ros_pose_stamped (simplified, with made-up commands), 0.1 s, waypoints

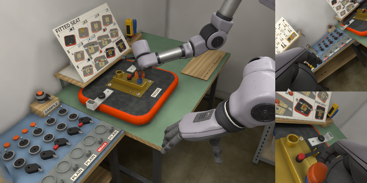R 444 -402 142, 1 1 -100, -25 -97 -1, 43, tips 11 16 124, 23 74 125, 5 75 126, -12 43 56, -28 40 51. L 475 324 404, 6 7 -100, -74 67 0, 96, tips 15 12 123, 26 -105 124, 5 -106 125, -16 -106 122, -40 -102 103. Base. Camera 677 680 893, -16 -77 -62, -97 22 -3
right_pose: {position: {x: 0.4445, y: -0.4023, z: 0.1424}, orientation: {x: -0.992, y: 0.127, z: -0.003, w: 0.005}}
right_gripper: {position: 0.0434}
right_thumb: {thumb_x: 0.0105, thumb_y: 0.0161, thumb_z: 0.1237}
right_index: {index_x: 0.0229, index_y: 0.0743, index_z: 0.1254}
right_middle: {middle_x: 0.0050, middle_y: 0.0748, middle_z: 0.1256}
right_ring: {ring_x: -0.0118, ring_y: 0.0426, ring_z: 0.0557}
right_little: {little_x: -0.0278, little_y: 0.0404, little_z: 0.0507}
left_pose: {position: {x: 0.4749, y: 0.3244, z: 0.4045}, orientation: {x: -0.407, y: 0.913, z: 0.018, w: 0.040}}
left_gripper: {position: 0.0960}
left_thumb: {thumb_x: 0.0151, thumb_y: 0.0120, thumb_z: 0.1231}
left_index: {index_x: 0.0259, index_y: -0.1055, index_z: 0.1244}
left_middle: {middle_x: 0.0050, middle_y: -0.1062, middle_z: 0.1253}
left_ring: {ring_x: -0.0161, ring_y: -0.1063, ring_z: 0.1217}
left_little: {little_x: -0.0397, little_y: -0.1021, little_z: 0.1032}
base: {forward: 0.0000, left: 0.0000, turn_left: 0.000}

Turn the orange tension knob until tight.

right_pose: {position: {x: 0.4441, y: -0.4023, z: 0.1409}, orientation: {x: -0.899, y: 0.438, z: 0.002, w: 0.000}}
right_gripper: {position: 0.0273}
right_thumb: {thumb_x: 0.0207, thumb_y: 0.0401, thumb_z: 0.1197}
right_index: {index_x: 0.0221, index_y: 0.0625, index_z: 0.1233}
right_middle: {middle_x: 0.0050, middle_y: 0.0617, middle_z: 0.1214}
right_ring: {ring_x: -0.0116, ring_y: 0.0423, ring_z: 0.0560}
right_little: {little_x: -0.0275, little_y: 0.0401, little_z: 0.0509}
left_pose: {position: {x: 0.4748, y: 0.3246, z: 0.4046}, orientation: {x: -0.405, y: 0.913, z: 0.016, w: 0.037}}
left_thumb: {thumb_x: 0.0150, thumb_y: 0.0119, thumb_z: 0.1231}
left_index: {index_x: 0.0259, index_y: -0.1054, index_z: 0.1244}
left_little: {little_x: -0.0397, little_y: -0.1020, little_z: 0.1032}
base: {forward: -0.0006, left: 0.0001, turn_left: 0.000}
